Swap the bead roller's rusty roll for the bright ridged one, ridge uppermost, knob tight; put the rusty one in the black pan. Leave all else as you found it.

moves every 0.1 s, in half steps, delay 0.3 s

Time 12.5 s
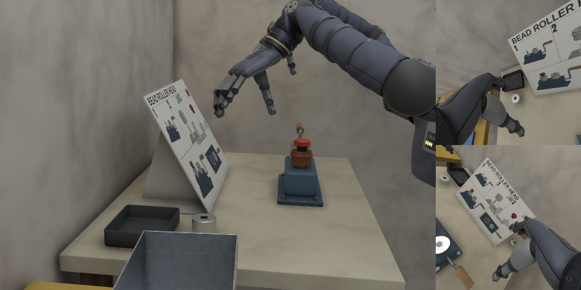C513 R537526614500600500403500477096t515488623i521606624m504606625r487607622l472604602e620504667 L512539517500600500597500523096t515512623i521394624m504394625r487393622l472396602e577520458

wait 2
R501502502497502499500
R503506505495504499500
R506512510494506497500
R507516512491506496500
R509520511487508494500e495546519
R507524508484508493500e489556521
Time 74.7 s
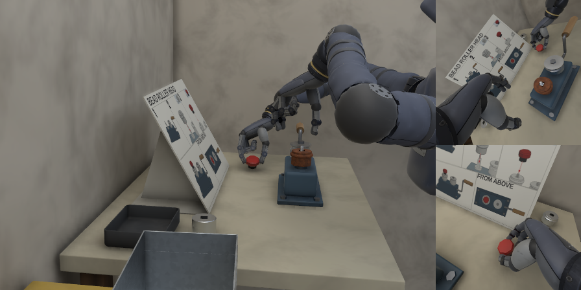C513 R525593617500580440400501500022t515521624i514572625m506544565r490541558l479541553e619537680 L547554547500600500575500434072t515497624i524410625m506409625r490460566l479461559e552529454

R502508499484498500500t501510498i502490498r499501499l500501499 L511514531
Rr499501499
Rt500510498
Rt500513497i501487497r500501499
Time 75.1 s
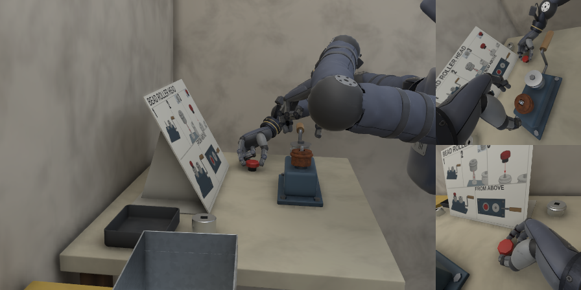C513 R524595617501564423400500499023t516521625i515572626m506545563r490541557l478541552e621544681 L551558560500600499574500432072t515497624i524410625m506409625r490460566l479461559e547528467

Rt500516497i501485497
Rt501517497
Rt500509499i501491499 Lt500497500i500501500m500501500
Rt500501500i501499500 Lt500492500i500503500m500504500r500500499l500500499
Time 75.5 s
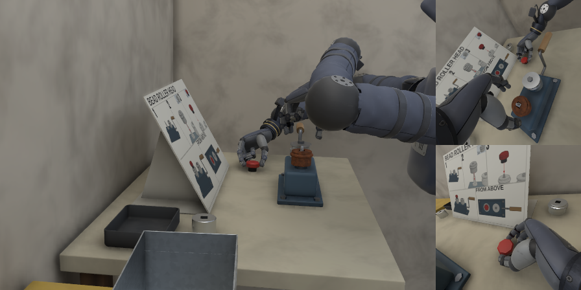C513 R525595617501563423400500499023t515520624i515572625m506545563r490542556l478542551e621544681 L551559560500600500574500433072t515497624i524410625m506409625r490460566l479461559e547528467

Rt500498500i501501500 Lt500497500i500501500m500501500r500500501l500500501
Rt500497500i501502500 Lt500501500m500501500r500500501l500500501
Rt500496500i500503500 Ll500500501
Rt500493500i500507500m500499502r500499502l500499501
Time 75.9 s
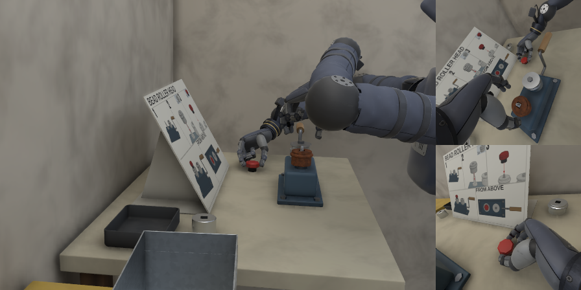C513 R525595617501564423400500499024t515520625i515573626m506545563r490543556l478542551e621544681 L551559560500600500574500433066t515492624i524412625m506412625r490460565l479461559e547528467

Rt500492500i500509500m500499506r500497503l500498504
Rm500498507r500498506l501497504
Ri500503500m500499507r500499504l501498505
Rm500500505r500500503l501500503
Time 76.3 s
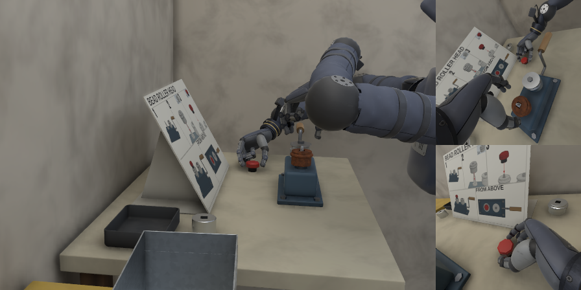C513 R525595617501564423400500499032t515515625i515579626m506544564r490542557l478542551e621544681 L551559560500600500574500433068t515495624i524411625m506411625r490460566l479461560e547528467

R499490503m500501504r500500502l500500503 L500510500
R500468507r500500502l500500503 L500530500
R499452514507500500500r500500502l500500502 L500548500
R497450523524496502500r500500502l501500502 L502558499
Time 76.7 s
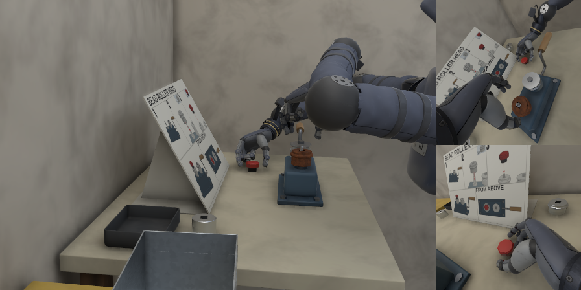C513 R525594617501564423400500499038t515510625i515583626m506543573r490540562l479539557e621544681 L551559560500600500574500433069t515495624i524411625m506411625r490460566l479461560e547528467

R493458532540494504500r500500502 L501558497
R488468535550494505500r500500502 L499550498
R488476535554494505500 L500534500
R488478535556492504500 L500516500
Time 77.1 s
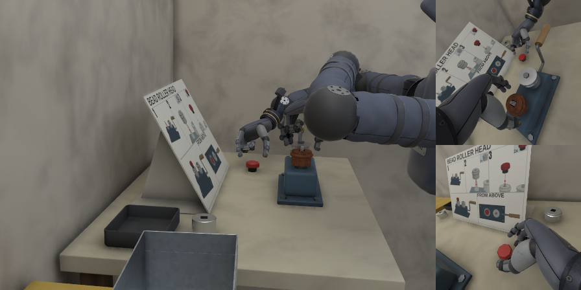C513 R524586621501572431400499497039t515510625i515583626m506544574r490540564l479539559e622539681 L551569560500600500574500432069t515495624i524411625m506411625r490460566l479461560e546535466

R488480535556492504500
R488480535556494504500
R490482529550494505500
R491484524540494504500e486474492
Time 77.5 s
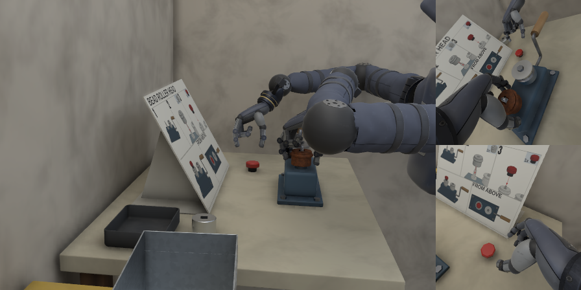C513 R522581630502593464400499492039t515510625i515583626m506544574r490540566l479539560e619533680 L551575560500600500574500433069t515495624i524411625m506411625r490460566l479461560e546538466

R494490517527496503500
R498496508514498501500
hold
hold
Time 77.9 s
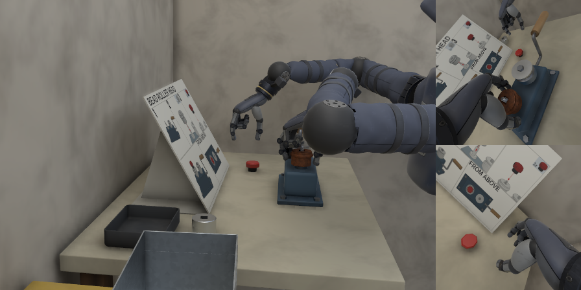C513 R520578638500600497401500487039t515510625i515583626m506544574r490540566l479539560e616528679 L551575560500600500574500433069t515495624i524411625m506411625r490460566l479461560e546538466

hold
Rt500499500i501503500m500500503
Rt500492501i503510501m499503520
Rt500484500i505514500m498523542
Rt500481498i506519498m499547545
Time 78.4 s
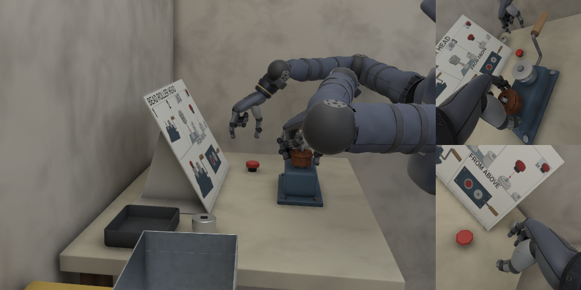C513 R520578638500600501401500487039t515510625i515583626m506544574r490540566l479539560e615528678 L551575560500600500574500433069t515495624i524411625m506411625r490460566l479461560e546538466

Rt500486498i506513498m501559531
Rt500492498i504508498m502537511
Rm501522501
hold
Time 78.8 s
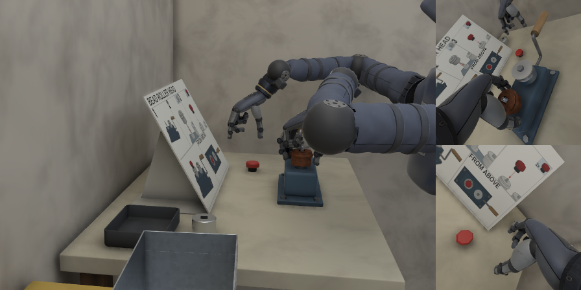C513 R520578638500600500401500487088t515491624i522604625m505585624r490540566l479539560e615528678 L551575560500600500574500433069t515495624i524411625m506411625r490460566l479461560e546538466

hold
hold
hold
hold
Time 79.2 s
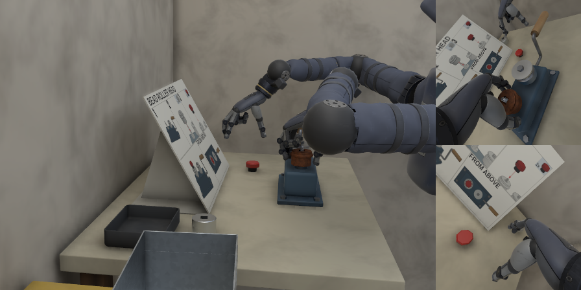C513 R520578638500600500401500487096t515488623i524606624m506606625r490540566l479539560e615528678 L551575560500600500574500433069t515495624i524411625m506411625r490460566l479461560e546538466

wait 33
Rt500514501i500488501m500491500 Lt500491500i500508500m500508500
Rt500516501i500484501m500488500 Lt500488500i500512500m500512500
Rt500514501i500486501m500488500 Lt500488500i500511500m500512500
Ri500495500m500495500 Lt500489500i500512500m500512500
Ri500498500m500495500 Lt500495500i500512500m500511500
Rt500503500m500499500 Lt501488498i499506499m500506498r500500498l500500499
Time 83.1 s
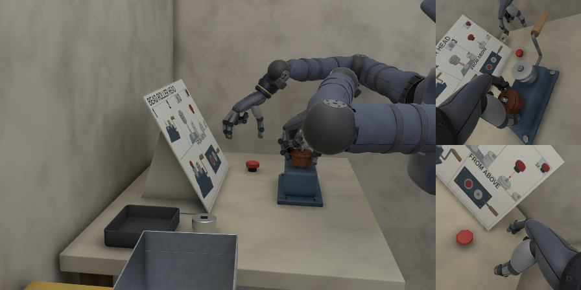C513 R520578638500600500401500487076t515502624i524591625m506596625r490540566l479539560e615528678 L551575560500600500574500433048t515485624i524422626m506422625r490460566l479461560e546538466

Rt500507500i500497500m500498500r500500499l500500499 Lt502471493i498511497m500512495r500500497l501500497
Rt500501500i500499500r500501500 Lt504458486i498517495m500517493
Rt500498500i500501500m500497500r500500501l500500499 L502488499t503461487r500500497l501499497
Ri500501500r500500501l500500501 L500468500t504459486i498522495m500522493r500500497l501500497
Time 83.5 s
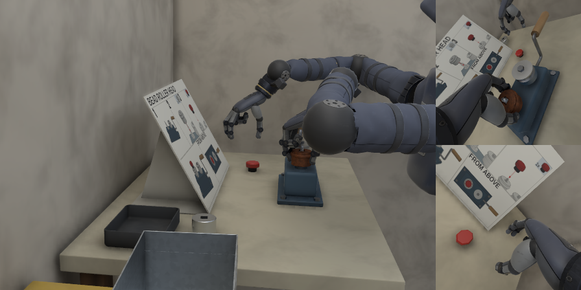C513 R520578638500600500401500487069t515506624i524589625m506592625r490540566l479539560e615528678 L551575560500600500574500433043t515483624i524425626m506425625r490460565l479461559e546538466

Ri500501500l500500501 L501450502t504460486i497522494m499522492
R502498499 L501442502r500500497l500500498e502460503
L500434500
L498424497r500499497l500500498
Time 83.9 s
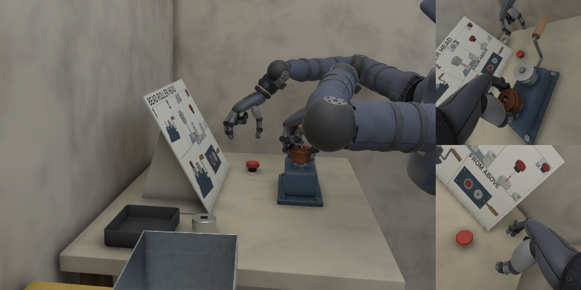C513 R520578638500600500401500487069t515505624i524589625m506590625r490540566l479539560e615528678 L551570560500600500574500433042t515481624i525425626m506424626r490460561l479461555e546535466

L484436477
L458466444500504500500r500499498l500499498
L438494418500508500500
L430506409500508500500
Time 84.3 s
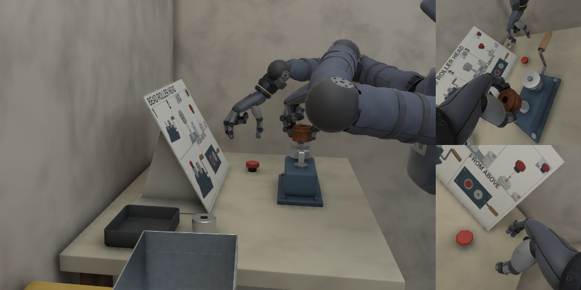C513 R520578639500600500401500487070t515505624i524589625m506589625r490540566l479539560e615528678 L549556557500600500574500432042t516481624i524425626m505425626r490460558l479461553e548527465

L431510411500506500500t503461486r500499499l500499499
L433512414500506500500
L433512414501508502500
L432512412501508502500m501522492r499499499l500499499e545518443
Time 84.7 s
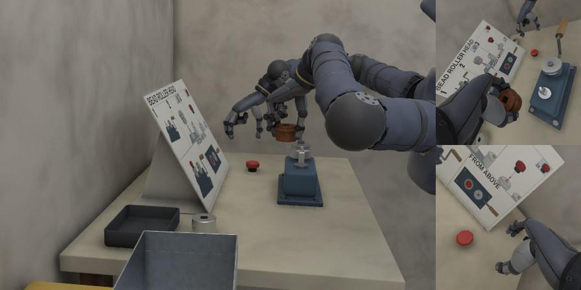C513 R519578638500600500401500487070t515505624i524589625m506589625r490540566l479539560e615528678 L535557540500600500570500429042t516481624i524425626m505425626r490459557l478459552e555535446

L431510411498506501500
L432510412498506501500
L431510415500508500500
L426512418500508500500
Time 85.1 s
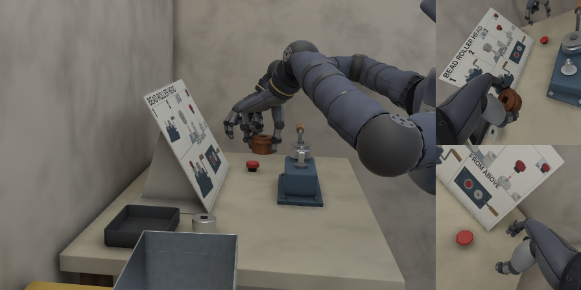C513 R520578638500600500401500487070t515505624i524589625m506589625r490540566l479539560e615528678 L520561521500600500566500425042t516481624i524425626m506424626r490458556l478458551e564540433

R489500504 L419514425499506503500
R467500510 L411516436499504503500
R443498517 L404516452500504500500
R425498523 L398518465e462498541
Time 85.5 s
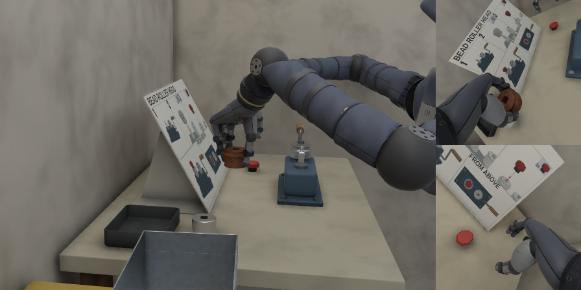C513 R519578639500600500401500487070t515505624i524589625m506589625r490540566l479539560e615528678 L503564504500600500562500422042t516481624i524425626m506424626r490458556l478458551e568543430

R416500524 L394520474
R415500522 L392516478
R418502518 L399520483
R422504514e435502457 L410524486
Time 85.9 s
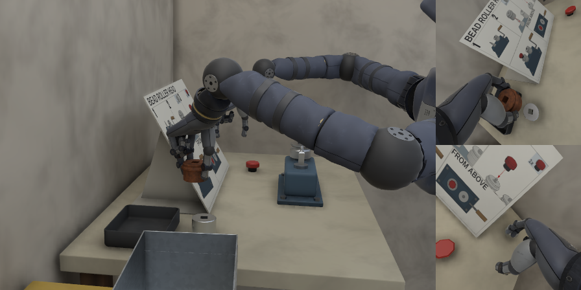C513 R504578643501600500401501487070t515505624i524589625m506589625r490540566l479539560e603526673 L481569495501600500561500421042t516481624i524425626m506424626r490458556l478458551e560544439

R429506509e441502456 L428532489
R443504506 L460542496
R460502503 L487542501
R482498501 L499522503
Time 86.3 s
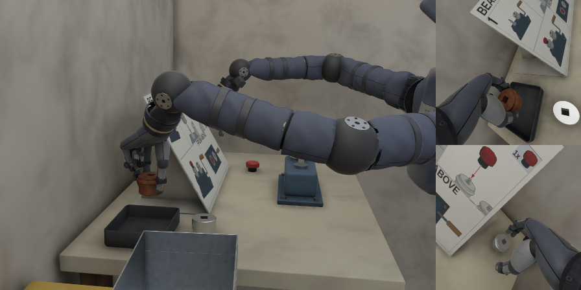C513 R485579647501600500401501487070t515505624i524589625m506589625r490540566l479539560e589527665 L461577492501600501561500421042t515481624i524425626m506424626r490458556l478458551e549543456

R497496502
L504494502
hold
hold
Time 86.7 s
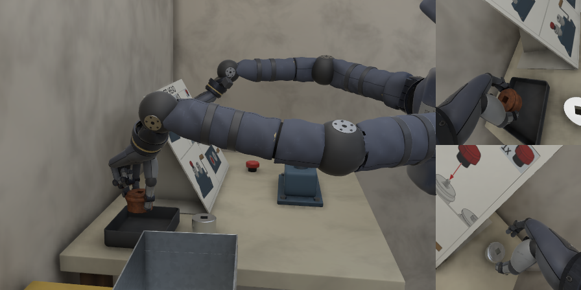C513 R481579647500600500401500487070t515505624i524589625m506589625r490540566l479539560e584528661 L460582492500600500561500421042t516481624i524425626m506424626r490458556l478458551e549545458

R503522501 L504512500
R505544504 L508530502
R503558505 L507542500
R501558502 L503542501
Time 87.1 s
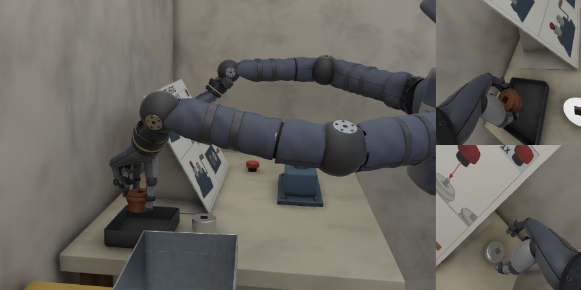C513 R481581647500600501401500487070t515505624i524589625m506589625r490540566l479539560e584529661 L460583492500600500561500421042t516481624i524425626m506424626r490458556l478458551e549546457

R501552502 L502538499
R503542501 L503530501
R503522501 L501514502
L501502502
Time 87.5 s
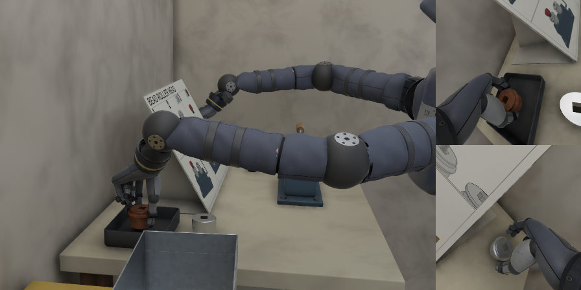C513 R481594648500600500401500487070t515505624i524589625m506589625r490540566l479539560e584535662 L461594492500600500561500421042t516481624i524425626m506424626r490458556l478458551e550552456

hold
R500500500
Rt500504500i500496500m501496500 L500502500t502469491i498517496m499517494r500499500
Rt500512500i500488500m501488500 Lt500489498i499506499m500506498
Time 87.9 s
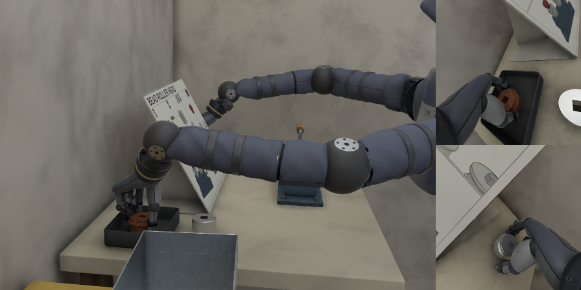C513 R482596648500600500401500487070t515505624i524589625m506589625r490540566l479539560e584536662 L461595492500600500561500421042t516481624i524425626m506424626r490458556l478458551e550553456

Rt500512500i500488500m500488500 Lt500501500i500499500m500499500r500501500
Rt500511500i500488500m500488500 Lt500502500i500498500m501498500r500501500
Rt500510500i500488500m500488500 L502500499t500502500i500497500m500497500
Rt500504499i500497499m500498499l500500499 Lt500503500i500496500m500496500
Rt501520496i499491498m499492497r500500497l500500498 Lt500511500i500489500m500489500r500501502l500502504
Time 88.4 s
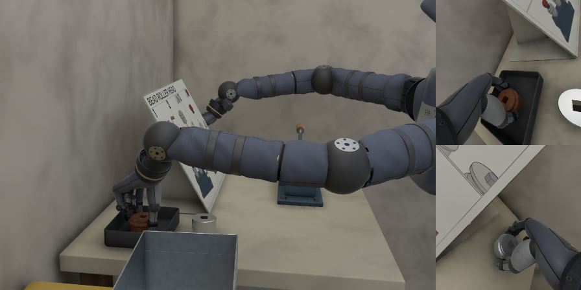C513 R482596648500600500401500487048t515515624i524578625m506578625r490540566l479539560e584536661 L461595492500600500561500421045t515484624i524424626m506423625r490458556l478458550e550553456

Rt503536489i498485496m499486494l501500497 Lt500509500i500492500m500492500r500501506l500501503
Rt504540487i498481496m499483494r500500497 Lt500506500i499495500m500495500l501502506
Rt504540486i497478494m500480493r500500497l501501497 Lt500501500l501501502
R500494500r500500497e502490499 L500496500r500500502l501502503
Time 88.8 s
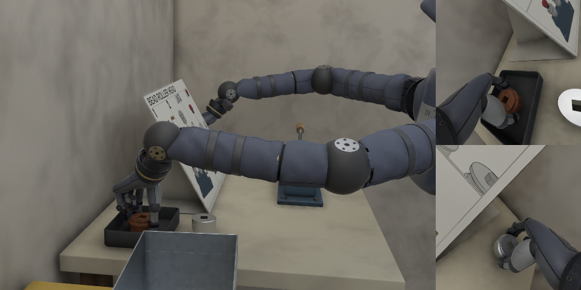C513 R482596648500600500401500487043t515517624i524576625m506575625r490540564l478539558e584536662 L461595492500600500561500421063t515492624i524414626m506414626r490459558l478460553e550553456

R500474500r500500497l500500498 L500476500t500499500r500500502l501501503
R502448499i498477494r500500497l500500498 L500452500r500500502e496470498
R512420497 L502424499r500500502
R528402497500498500500r500501497l500501498 L505408497r500500502l500500501
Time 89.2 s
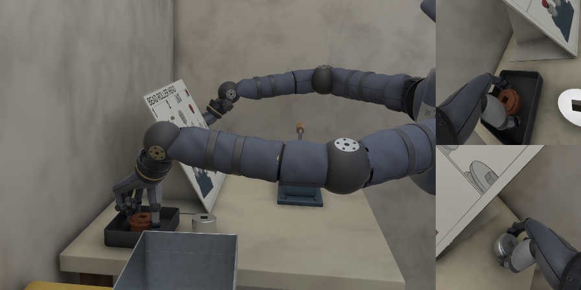C513 R482596648500600501401500487042t515519624i524576625m506575625r490540561l479540555e584535662 L461595492500600500561500421065t515494624i523414626m506413626r490459562l479461556e550552456

R554404496500494500500e549458532 L517404497500494500500r500500502
R576422495500492500500e565466543 L531414493500486500500l500500501
R588434495500492500500m499479493r499501499l500501498e573474545 L549434485500476500500
R589434494498490501500e576482541 L562454482500468500500
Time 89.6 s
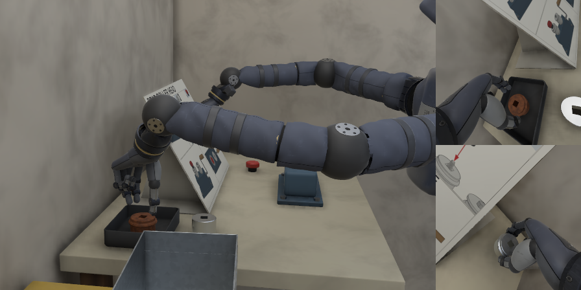C513 R486579648500600501401500486042t515519624i525576625m506575625r490540558l479540553e590528665 L461578492500600500561500421065t515493624i523414626m506413626r490460565l479461559e550543455

R590434491500490500500e572490536 L569468480500466500500
R590438484499490498500r500501499e566492529 L573470482500464500500
R587444470499490498500 L573470482502464499500
R583454451499490498500 L573470482502464499500
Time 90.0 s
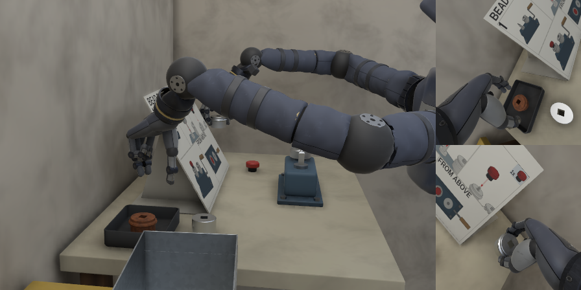C513 R504566646499600500402499479042t515519624i525576625m506575625r490541557l478542551e606524674 L472566489500600500575500434065t515493624i523414626m506413626r490459566l479461560e559541439

R571464432500490500500 L573468482502464499500
R561476415499492498500 L572470481500464500500
R550490403499494498500e498486497 L570470482499464498500
R540498399499494498500e485480490 L570470482501464497500
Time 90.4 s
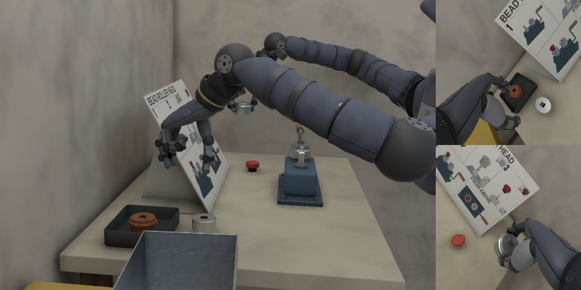C513 R523555636499600501404499472042t515519624i525576625m506575625r490542556l478542551e617523678 L489558484499600500592501460065t515493624i523414626m506413626r490459566l479461560e570539427

R538500399500492500500e477474485 L572470481502464499500
R538500399500492500500e473472481 L572470481500466500500
R538500399500494500500e465470476 L569470483499466498500
R536500400499494498500e460468472 L563472484501468497500
